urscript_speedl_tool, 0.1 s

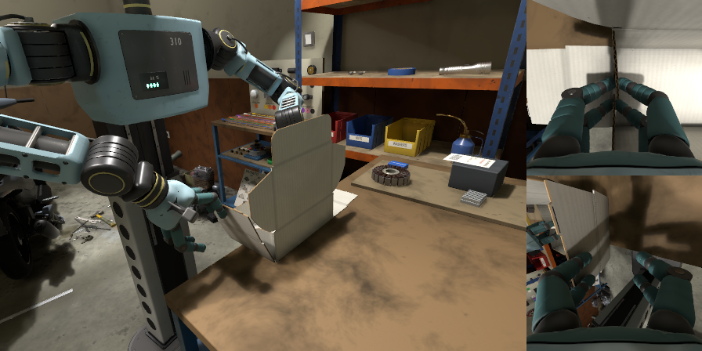R -134 306 481, 42 79 45, -54 62 -57, 58, tips 18 -37 131, 19 37 131, -19 37 131, -19 -37 131. L 110 369 699, 22 95 -21, -69 0 -72, 0, tips 17 10 130, 19 -4 128, -19 -7 129, -19 7 129. Base. Camera 1257, -2 39 92, 100 6 0

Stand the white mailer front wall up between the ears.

speedl(in_tool([-0.001, -0.122, 0.088, 0.13, 0.03, -0.02]), a=5) # right
rq_move(122) # right
set_thumb([0.000, 0.000, 0.000]) # right
set_index([0.000, 0.000, 0.000]) # right
set_middle([0.000, 0.000, 0.000]) # right
set_ring([0.000, 0.000, 0.000]) # right
speedl(in_tool([0.000, 0.000, 0.000, 0.00, 0.00, 0.00]), a=5) # left
rq_move(255) # left
set_thumb([0.000, 0.000, 0.000]) # left
set_index([0.000, 0.000, 0.000]) # left
set_middle([0.000, 0.000, 0.000]) # left
set_ring([0.000, 0.000, 0.000]) # left
set_base([0.000, 0.000, 0.00])
